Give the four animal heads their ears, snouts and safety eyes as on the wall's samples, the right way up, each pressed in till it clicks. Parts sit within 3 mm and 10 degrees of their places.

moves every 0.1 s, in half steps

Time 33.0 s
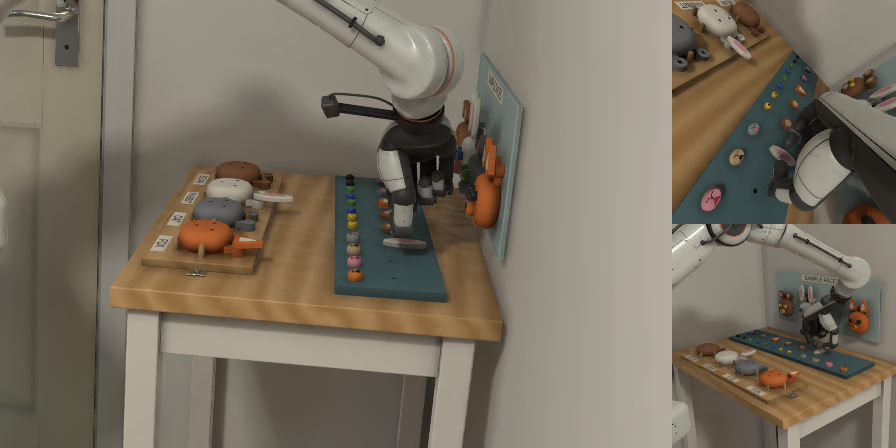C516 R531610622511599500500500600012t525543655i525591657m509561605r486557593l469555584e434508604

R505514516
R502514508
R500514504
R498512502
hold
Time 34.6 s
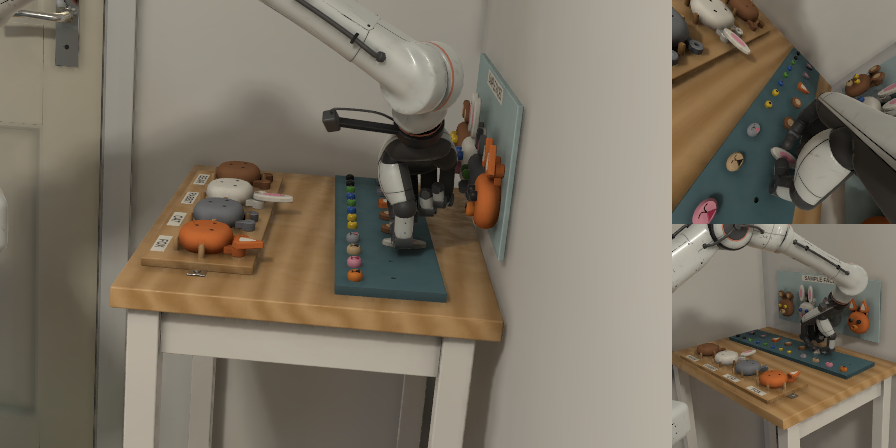C516 R532614625510599500501500600005t524547654i525585656m509562603r486557592l470556583e436510605

R498494500m500500495r500500496l501501496
R498488500m500500496r500500496l501501497
R498482500t501504498i501496498m500500496r500501496l500501497
R498474500m500500496r500501496l500501497
R496468502m500500496r499501497l500501497
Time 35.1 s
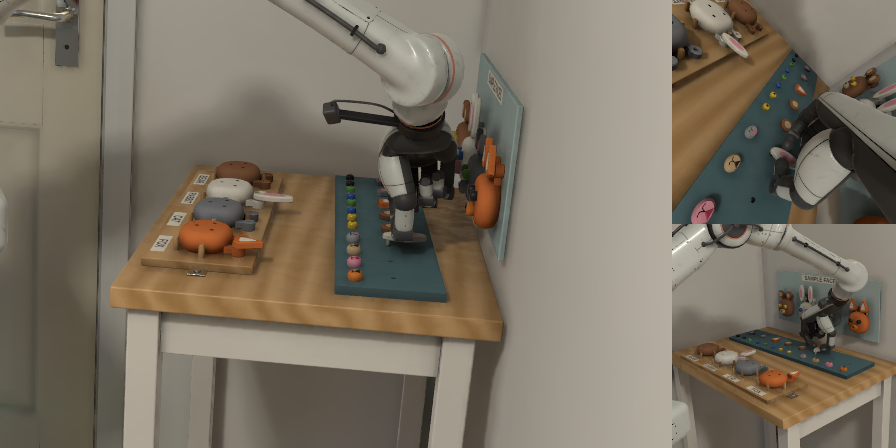C516 R532611625511599500501500600005t525547655i525585657m509562596r486558585l470558577e435509605

R486462512498500500500
R471460527m500501498r499502498l500501498
R450466550496500500500
R432478566
R423488577498500500500
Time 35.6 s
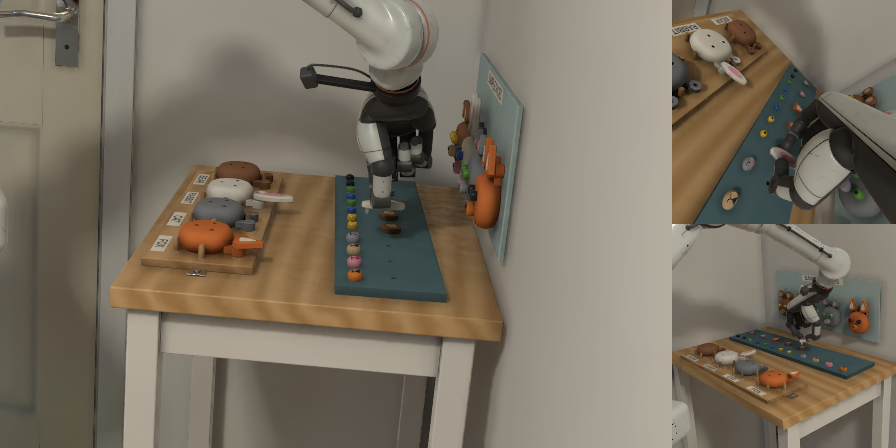C516 R522603635511599498501502600006t525547655i526585657m509563592r485560582l469559574e425496610

R421494575498500500500
R419498577498500502500
R419498579498500502500
R421498577498500500500
R419498577498500500500
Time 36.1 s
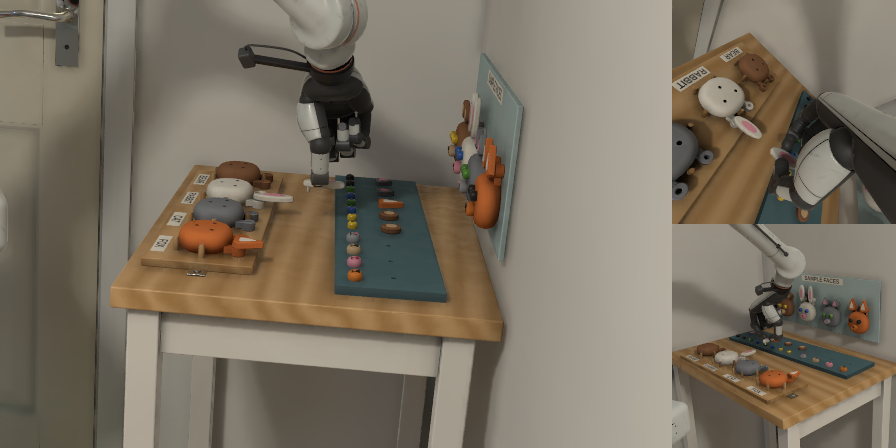C516 R500602656511599495502505600006t525547655i526585657m509563592r485560582l469559574e410483619

R422502573
R430508568500498502500
R448514550498500502500
R465518531
R482512515
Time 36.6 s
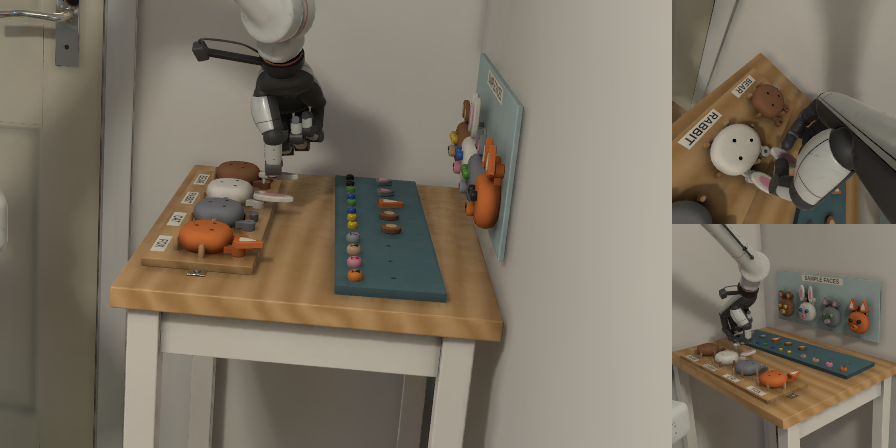C516 R484606671510599492502507600006t525547655i526585657m509563592r485560582l469559574e401478624

R496504502
hold
hold
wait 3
R500498498
hold
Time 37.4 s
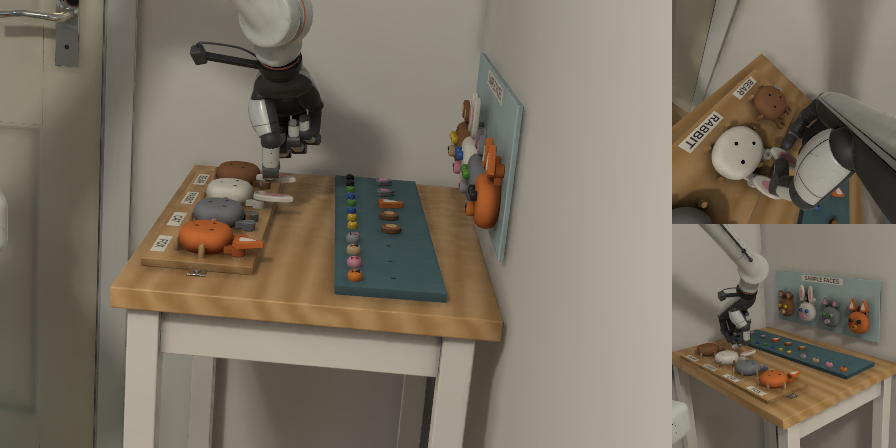C516 R484606672510599493502507600006t525547655i526585657m509563592r485560582l469559574e401479624

hold
R498498498
hold
R498500498504500500500
R500500498510502504500
R500504498510504504500
R500508498
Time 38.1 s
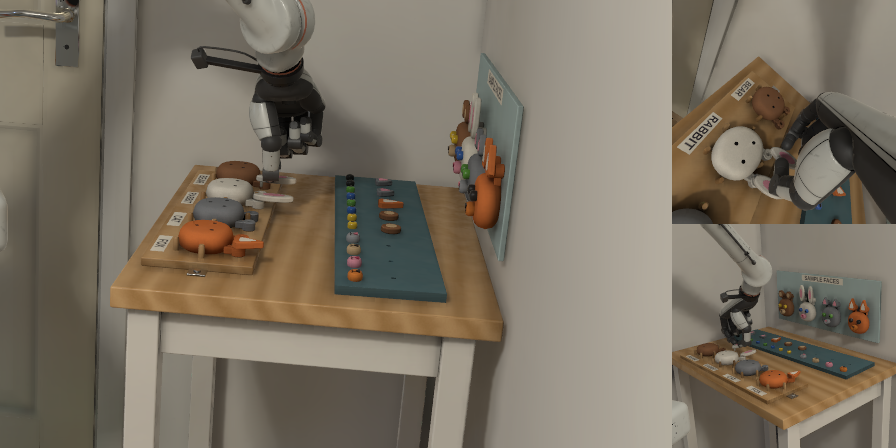C516 R484607672508600498503501600006t525547655i526585657m509563592r485560582l469559574e402479624

R498508498502500500500
R498508498
R498508500
R498508500
R498506498
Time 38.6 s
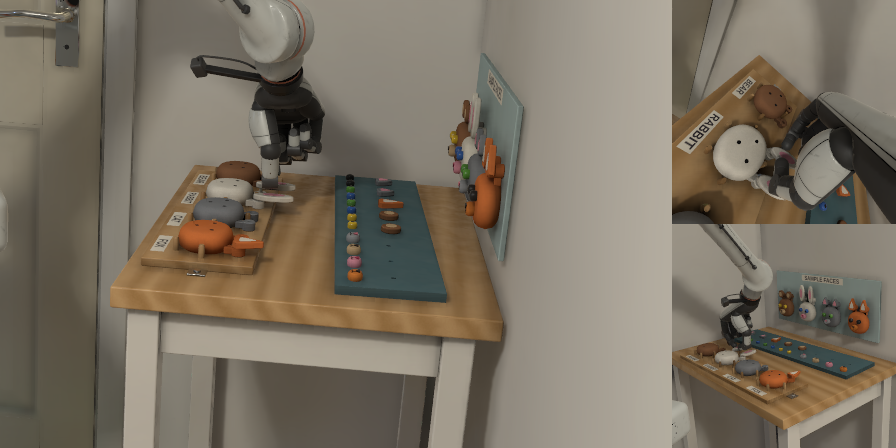C516 R484610672508600499503501600006t525547655i526585657m509563592r485560582l469559574e404480624

R496502498
hold
hold
hold
Rt500502499i500498499
R498500500t499500500i500499500
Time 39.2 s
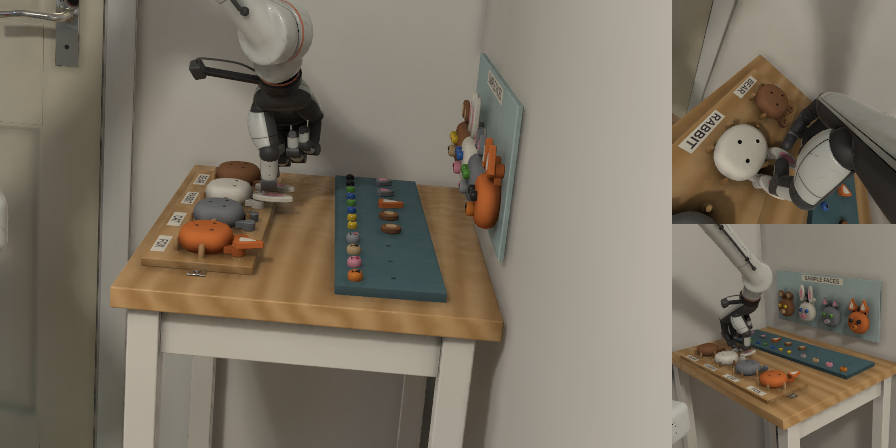C516 R484610672508600499503501600006t525547655i525585657m509563592r485560582l469559574e404480624

Rt500499500i500501500
Rt500498500i500502500
R498494498t501497500i500503500
R500490498500500502500t500496500i499505500m500499504r500499503l500499502
R502488498500498508500t500498500m500499508r501497505
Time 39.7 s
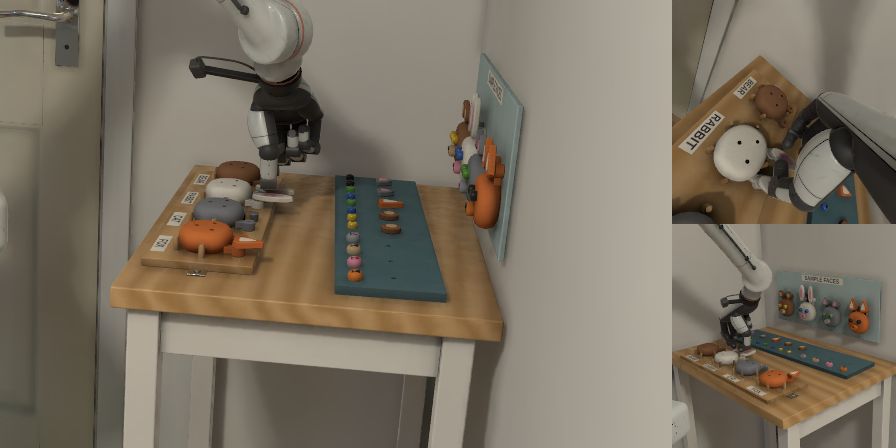C516 R484609672508600499503501600010t525543655i525588657m509562593r486559583l469559575e404480624

R502488498503496516500m500500509r501496505l501497505
R502492498502498512500m500500507r500497505l501499503
Rm500500503r500500503
Rm500500503r500500503l500500502
Rl500500502
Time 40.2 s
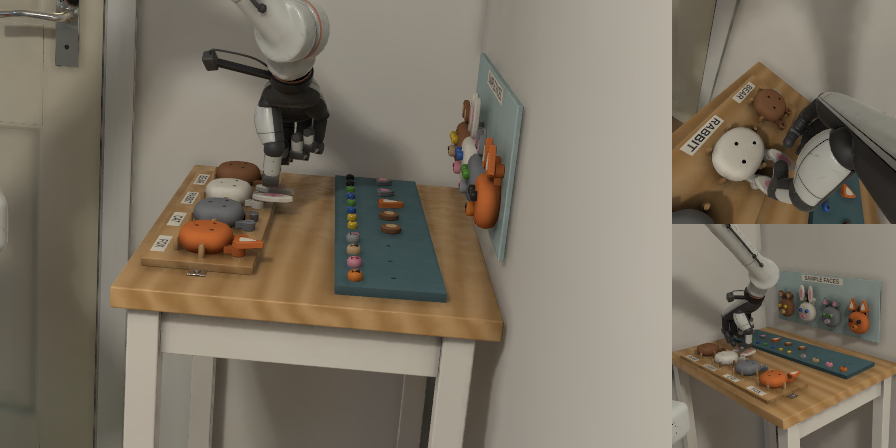C516 R484608672500600500502500600012t525543655i524591657m509561604r486556590l469557580e407482624

Rt500503500i501497500m500501502r499501504l501499505
R498498500t500505500i501495500
R496498500i501495500m500500501
R494498498t500503500i500495500
R494498498t500502500i500495500
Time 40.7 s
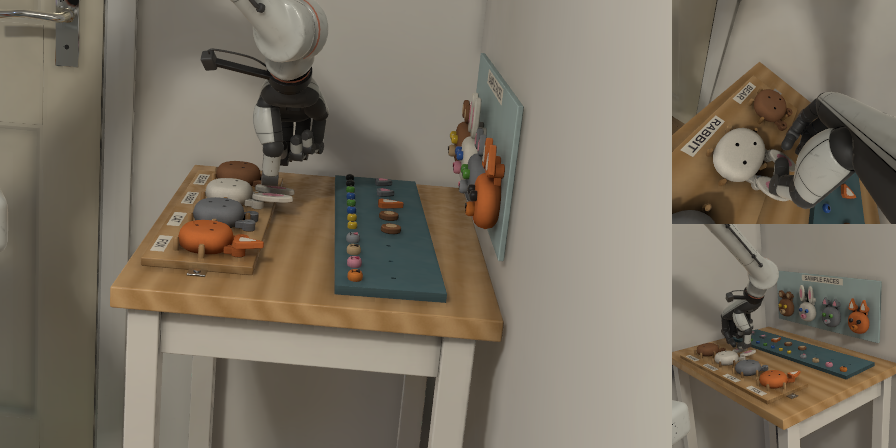C516 R483608672501600500502500600004t525548655i525585657m509562605r486557594l470556584e407482624

R494500498t500502500i500495500
R494500498t500503500i501495500
R494500498t500504500
R494498498t500504500
R494498500t500500499i500499499
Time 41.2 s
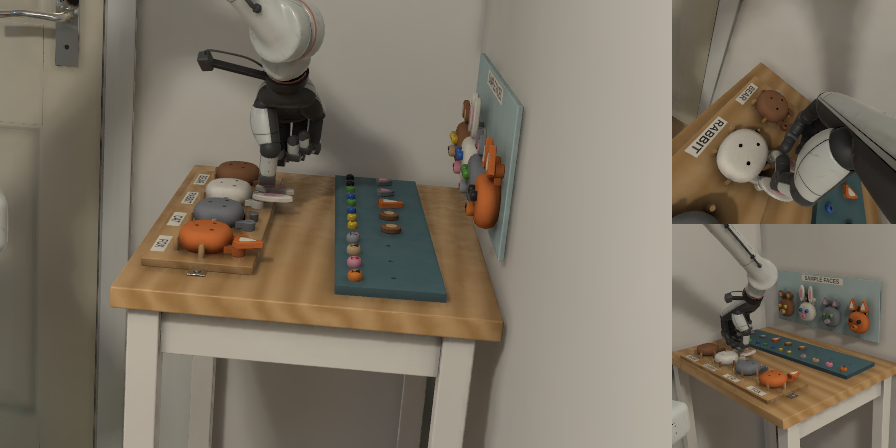C516 R482608672501600500502500600000t525552655i526579657m509562605r486557594l470556584e406481623

R494498500t500503498i500496497m500500498r500501498l500500499
R494500498t500501500i499500500m500501500r500501500l500499500
R496500498t500502499i500498499m500501500r500500499
R496506498t501506497i501494497m500500497r500501496l501500497
R498514500t500501501i500501501m500500501r500500501l501500500
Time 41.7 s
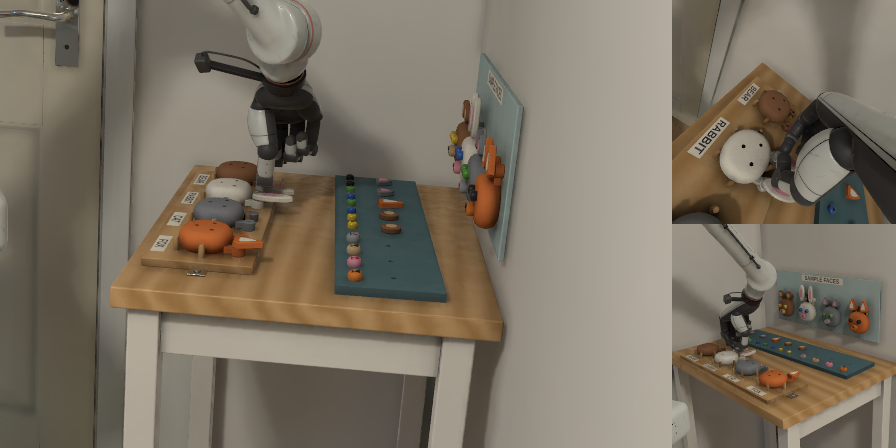C516 R481609672501600500502500600000t525556652i527575654m509562603r486557591l470555582e406481623

R498522500r500500502
R498526498t499498502l500500502
R498532498t499498502i499505503
R498538498i498506504
Rt499499502i499502503m499500499r500500499
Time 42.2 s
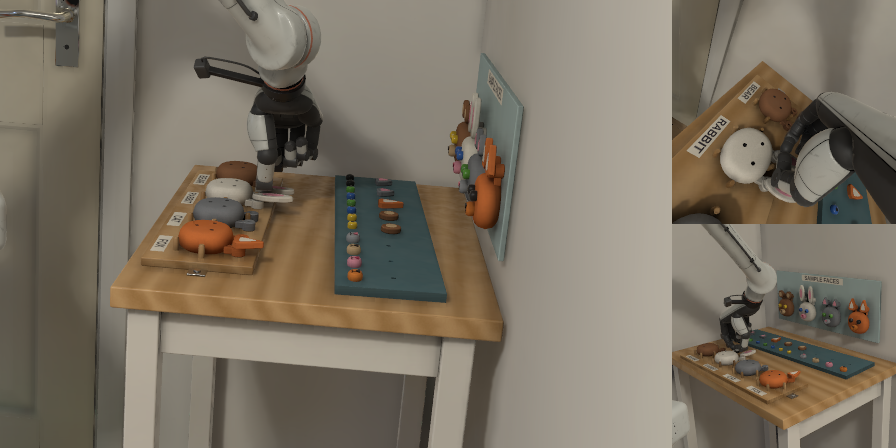C516 R481611672501600501502499600000t525556651i527575652m509562605r486557594l470555584e407482624

R498536498t500505500i500496501m500500496r500500496l501501497
Rt501512496i501490497m500499495l501501496
Rt502519492i503484493m500500495r500500496
R496530496t502517493i502486494m500500497r500500497l501500498
R496508496t501510497i501494498m500500499r500500499
R498484496t500494503i498509504m500500503r500500503l500500502
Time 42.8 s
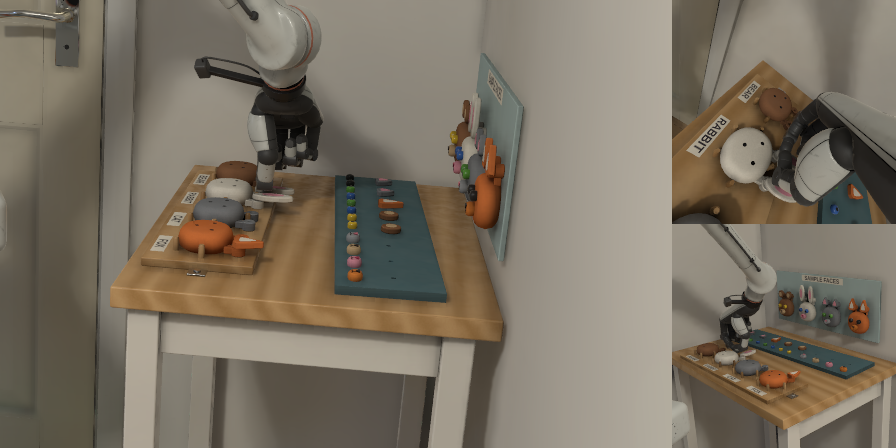C516 R481611672501600500502500600000t525558650i528573651m509562599r486557588l470556580e407482624

R502468496t499482506i496519505m500500506r500500503
R514458490500500500500t499482506i497518504m500500503r500500503l500500502
R537466473t499488502m499500503r500500503l500500502
R563478458t500496499
R578490447l500499502
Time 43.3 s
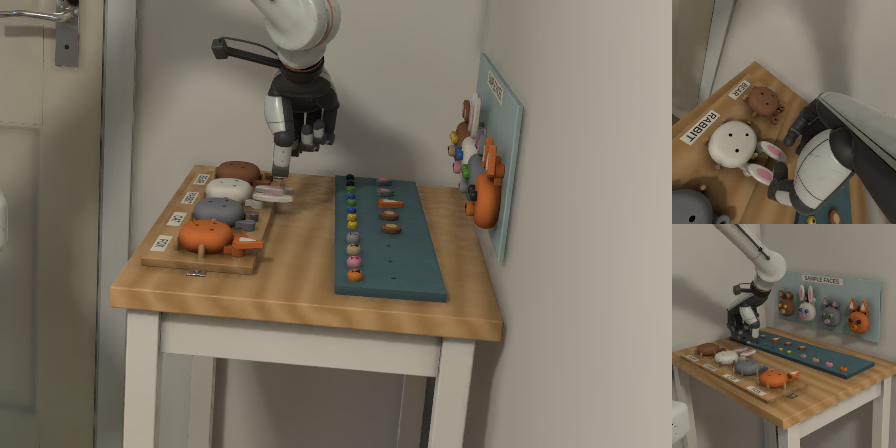C516 R489603666500600500502500600016t524540655i524593657m509562605r486557593l469556584e408482622

R584496443
R586498441
R586498441l501500500
R584500443500498498500
R584502443
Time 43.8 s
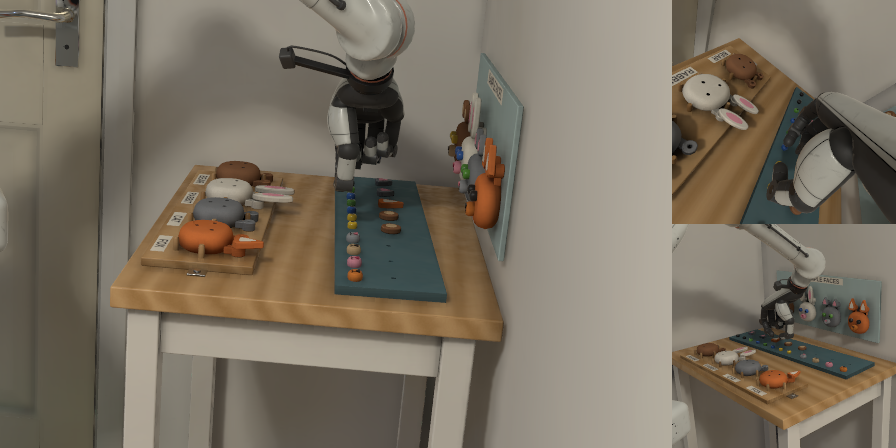C516 R513602651500600500501500600017t524539655i524593657m508562605r486557594l470555585e424495616

R580510445
R570520452
R549528468
R525530483
R510518496
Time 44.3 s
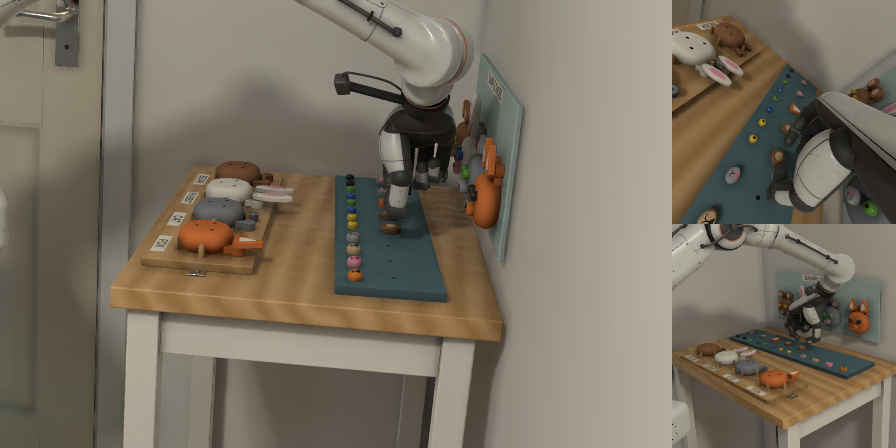C516 R529608640499600500501500600017t524539655i524593657m508562605r486557594l470555585e437511611

hold
hold
hold
hold
hold
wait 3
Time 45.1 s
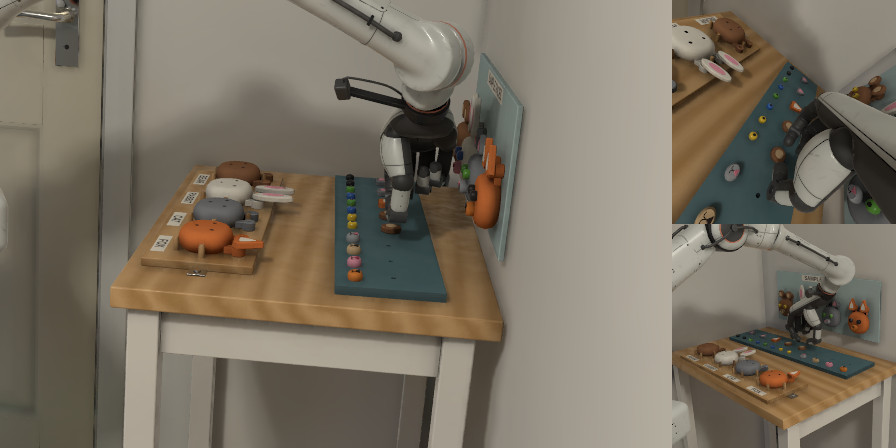C516 R530609640500600500501500600017t524539655i524593657m508562605r486557594l470555585e437511611

R498504508
R498508514
R498514514
R498516506
R498516502
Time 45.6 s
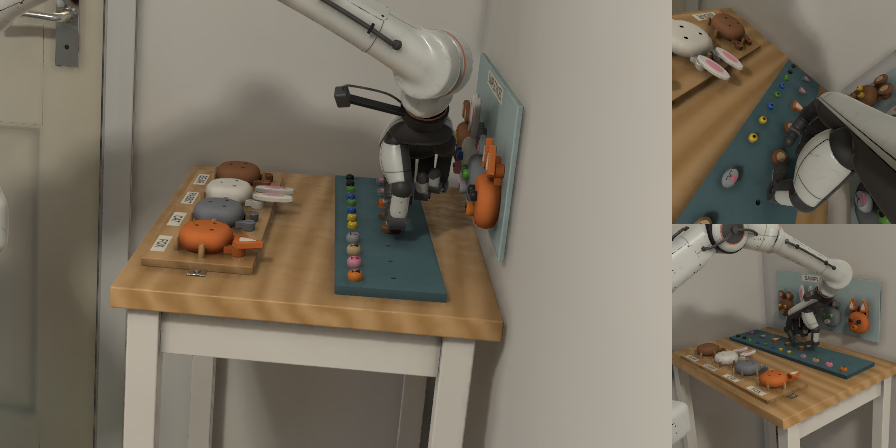C516 R530613642500600500501500600017t524539655i524593657m508562605r486557594l470555585e438512612

R498514500
R498508500
hold
hold
Rt500503500i500497500
Rt500505500i500495500
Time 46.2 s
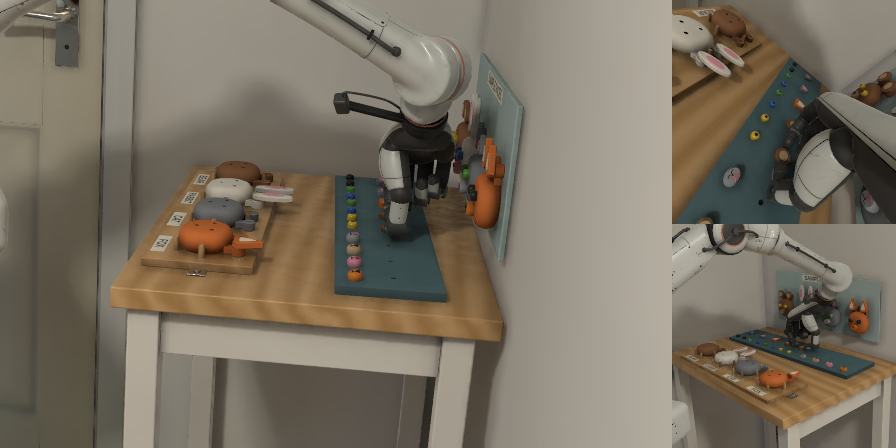C516 R530614642500600500501500600014t524541655i525592657m508562605r486557594l470555585e438513612

Ri500495500
R498496498t500503500i501495500
Rt500499500i500498499
Rt500501499i500497498m500500497r500501497l500501497
Ri500497498m501500495r500500496l501500496
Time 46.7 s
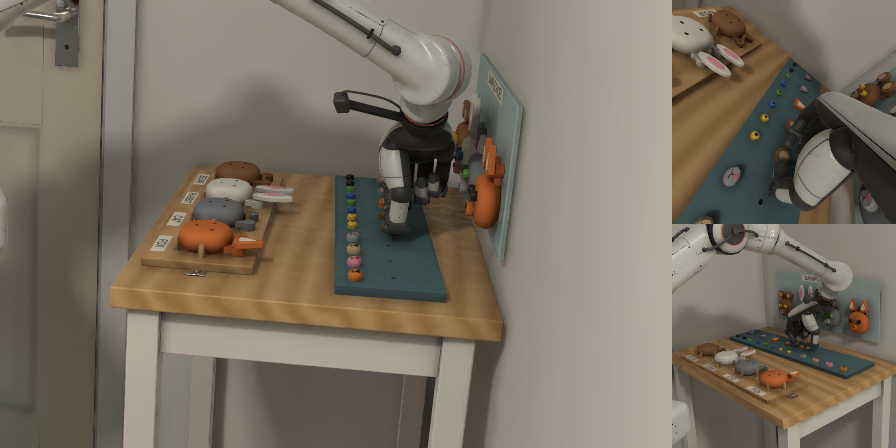C516 R530614642500600500501500600010t524543654i525588656m509561603r486558592l470556583e438513612

Rt501503499i501496499r500500496l501501496
R498496500m500500495r500500496l501501496
R498490500t500504499m500500496r500500496
R498482500m500500496r500501496l500501497
R500474500m500500496r500501496l500501497
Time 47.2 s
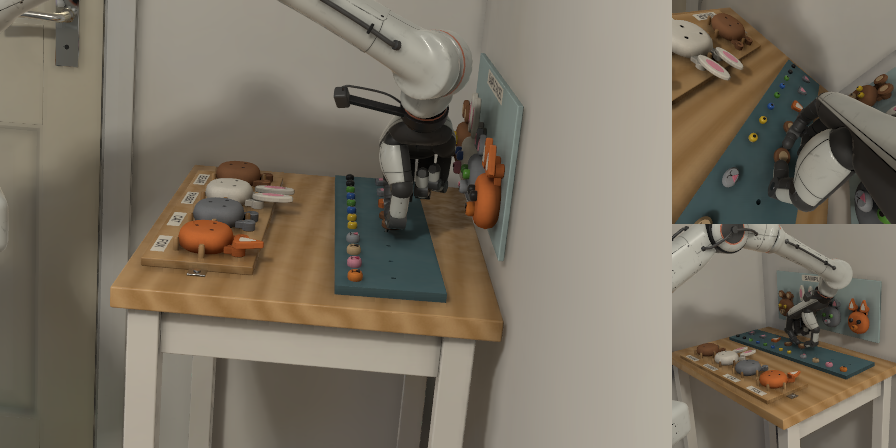C516 R530611642500600500501500600010t524543655i525588656m509562596r486558586l470557577e438512612

R498470502m500501496r499501496l500501497
R488464510498500502500
R477462523t501505498m500501498r499502498
R459468541498500500500
R444478556
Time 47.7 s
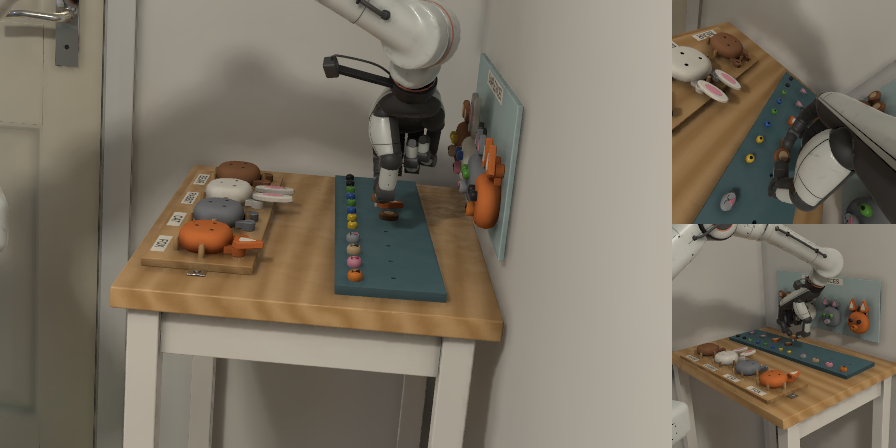C516 R524603649500600499501501600011t524543655i525588657m509563592r486559582l469558575e433505615

R432486566496500500500
R430492568
R430496568498502500500
R430498568
R430498568500500500500
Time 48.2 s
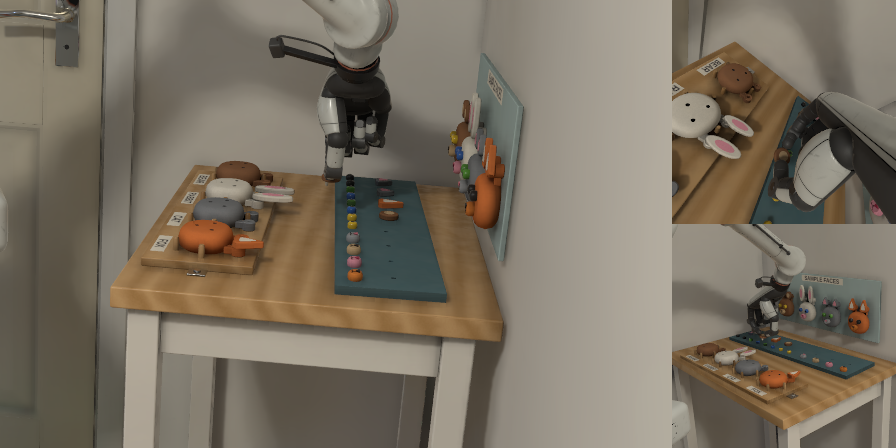C516 R505602667500600496502504600011t524543655i525588657m509563592r486559582l469558575e419491623

R430498568498500500500
R430498568
R432500568
R436504562498500500500
R442508556
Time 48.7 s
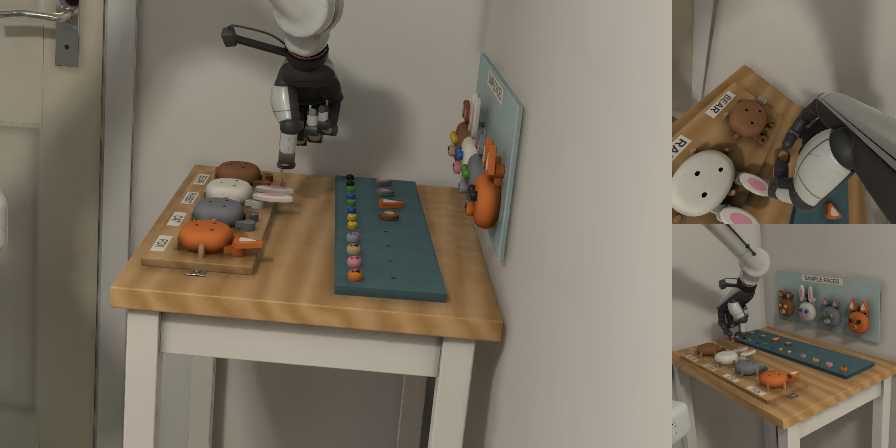C516 R487603685500600493502507600011t524543655i525588657m509563592r486559582l469558575e408483629

R455514542500502502500
R473518525500502502500
R488512510
hold
hold
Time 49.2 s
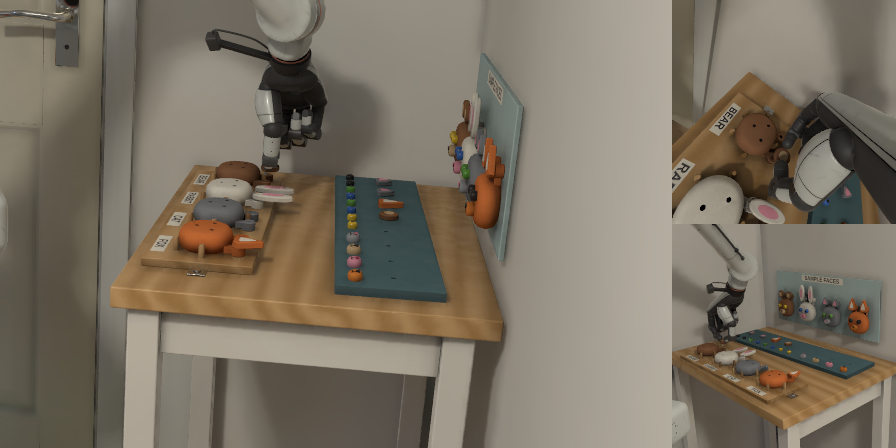C516 R482606690500600493503507600011t524543655i525588657m509563592r486559582l469558575e406482632

hold
R498498498
R498498500498506500500
R498498500494516502500
R498500500494516504500
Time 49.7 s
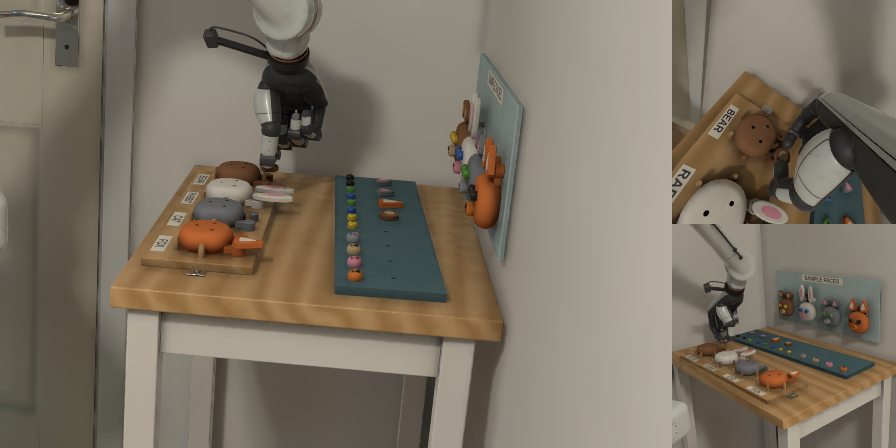C516 R482606690498600490510510599011t524543655i525588657m509563592r486559582l469558575e405482632

R500506500
R500508498
R498508498
R498508498
R498508498
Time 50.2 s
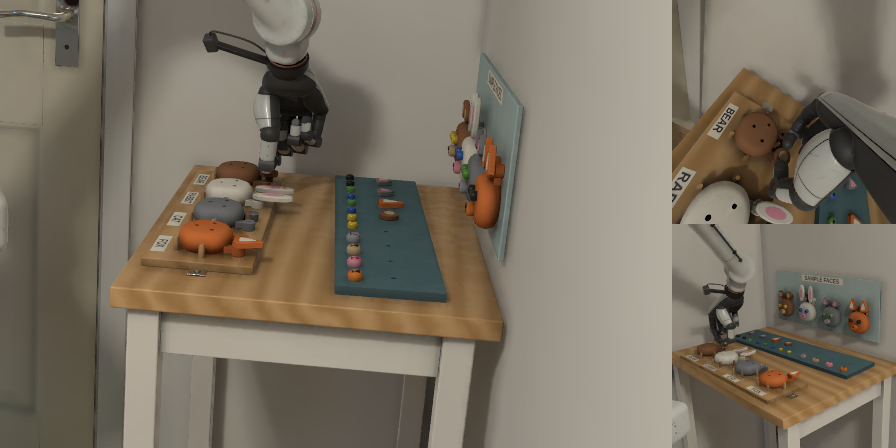C516 R482609690497599490512511599011t524543655i525588657m509563592r486559582l469558575e406483633

R498506498
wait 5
R500498498
hold
hold
hold
Rt501502499i500498500
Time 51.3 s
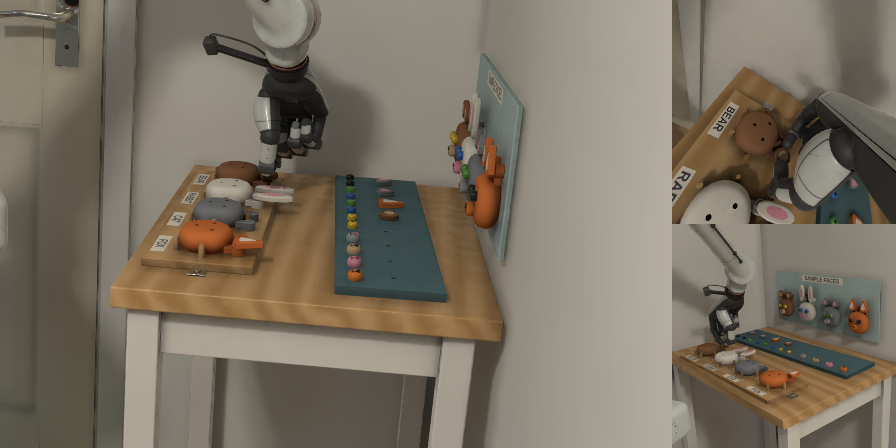C516 R482610690497599490512510599011t524543655i525588657m509563592r486559582l469558575e406483633

R498500498t500499500i500499500l500500501
Ri500501500l500500501
Rt500498500i500502500l501500500
R500496498t500498500i500503500l501500500
R500492498502500498500t499496500i499505500m500499503r500499502l501499501
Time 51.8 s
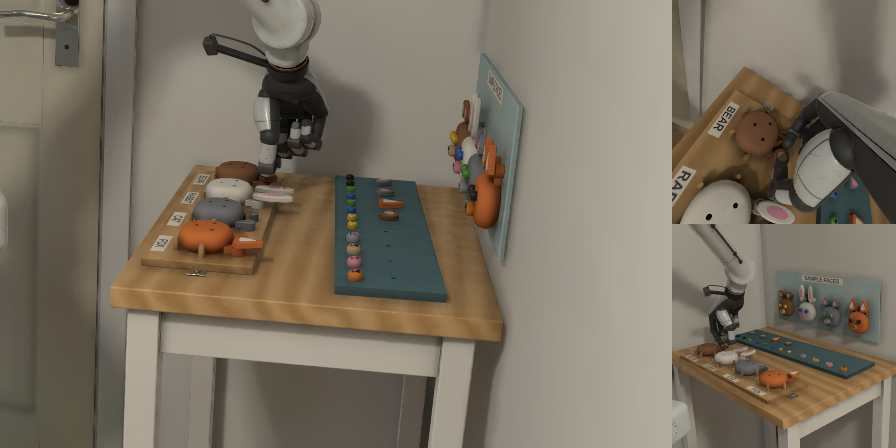C516 R482610690497599490512510599014t524541655i525590657m509563592r485560582l469558575e406483633

R498488496512492498500i499505500m500499508r500498506l501498505
R496490494520484495500t500498500m500500509r500498506l501498505
R498494494m500500508r500500505l501499505
R500496498506498500500m500500505r500501504l501499504
R500498500502500500500m500500503r500500503
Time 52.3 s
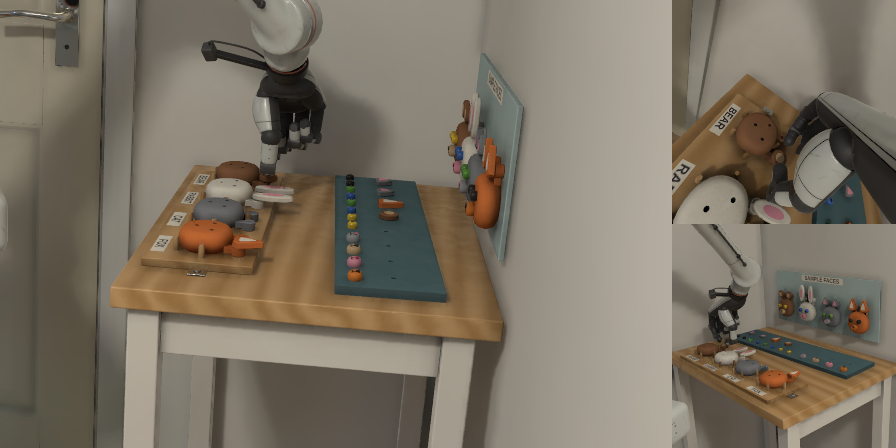C516 R482608690500600500505500600019t524538655i524595657m509562604r486558591l470555583e407483630

Rt500501500m500500502r500500503l500500502
Rt500504500i500496500r500499503l500500502
R494500498500502500500t500509500i501491500
R490502496500504500500t500511500i501487500
R490502496t500509500i501494500
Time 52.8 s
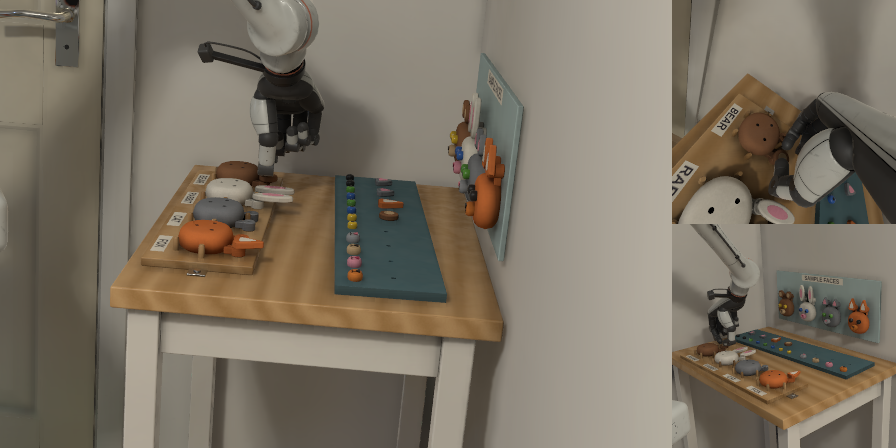C516 R481609690500600500507500600003t524548655i525584657m509562605r486557594l470555585e406482630

R496502498t500506499i501495499
R500506500t501501497i502492496m500500499r500500498l501500498
R500514498t500496500i500498500m500500501r500499500l501500500
R498520498t500500501r500500501
R498526496t500507498i500495498m500500498r500500498l500501499
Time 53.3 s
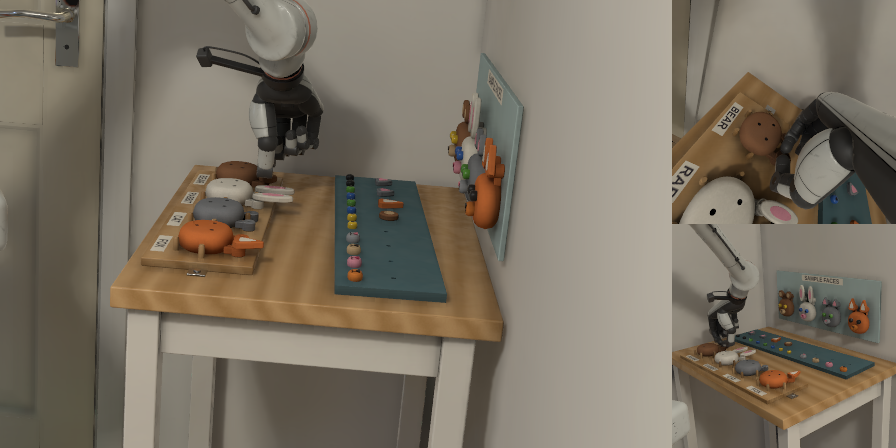C516 R481610690500600500507500600000t525551653i527578654m509561605r486557594l470555585e407483631

R498534496t502514495i502489495m500499495r500500496l501500496
R498538496t502514494i503487494r500500496l501500496
R496534496t501508498i501492498m500500495r500500496l501501496
Rt501507500i500494500m500500495r500500496l501501496
Rt501506500i499495501m500500496r500501496
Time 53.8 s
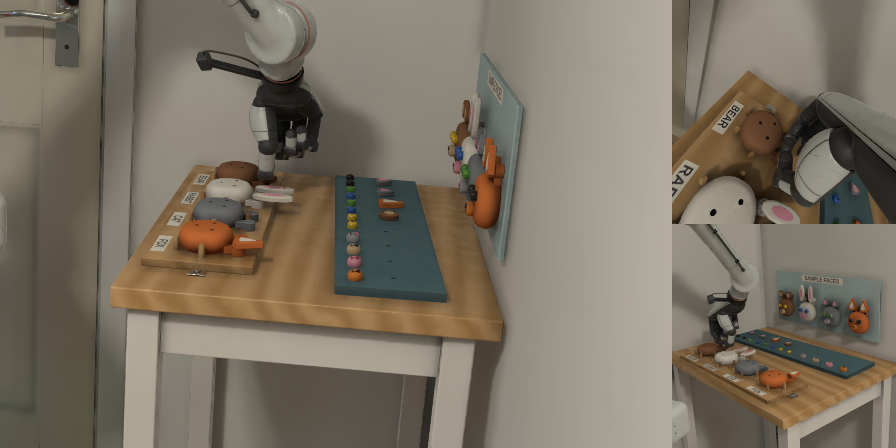C516 R481611690500600500507500600000t525557649i528573650m509561597r486557587l470556578e408483631

Rt501505500i500496501m500500496r500501496l500501497
R496530496t501505501i500497502
R496508496t501500502i499502503m499500500r499500500l501500500
R498486496t500490505i497513506m500500503r500498504l500500504
R502468494t500484504i497519505m500501510r500500508l500499505
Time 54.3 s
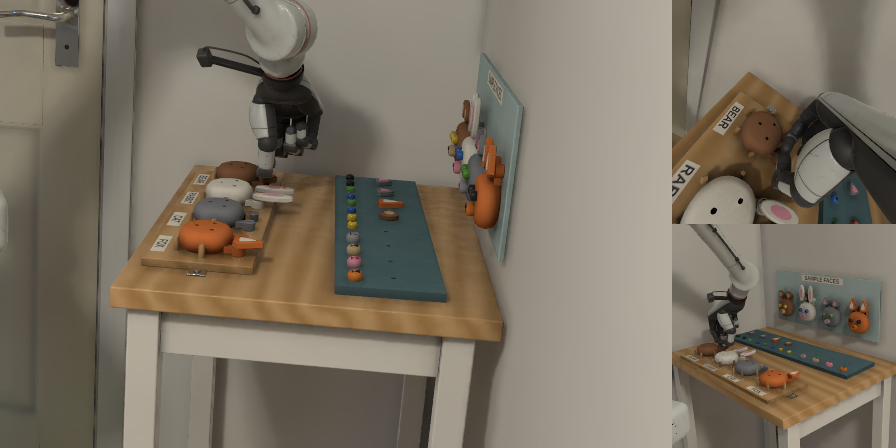C516 R481609690500600500507500600000t525551652i526581655m509561597r486556587l470557579e406483630

R512458490500498500500t499485503i497517503r500500507l500499503
R537464473i499508501m499501506r500501505l500500502
R563476456500498500500m499500503l500500502
R578488445l500500502
R586496441500498500500m500500501l500500502
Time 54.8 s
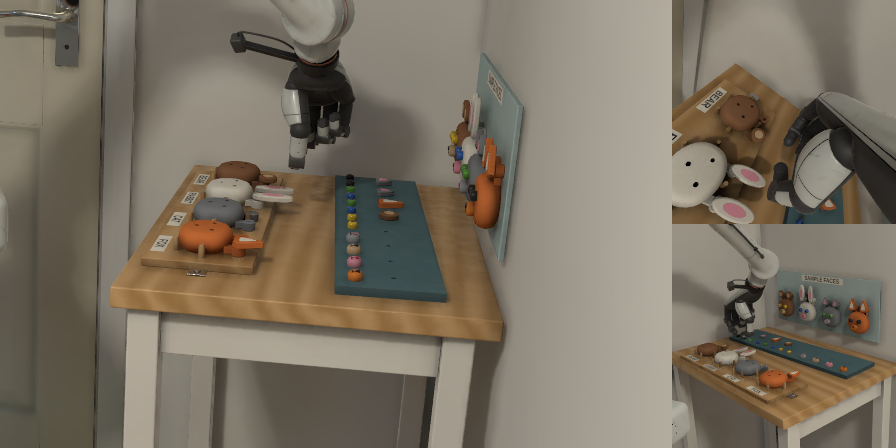C516 R496603680500600500505500600017t524539654i524593656m508561605r486557594l469556583e411485627

R588498439500496500500l501499502
R588498439
R586500439500498500500
R584504441
R582512445500498498500
